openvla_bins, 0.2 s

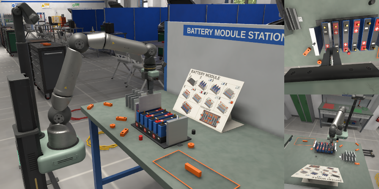R 44 -18 1417, 2 95 31, 53 26 -81, 6. Base. Camera 634, -2 -95 -31

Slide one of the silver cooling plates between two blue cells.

129 141 133 127 129 130 0 128 128 128
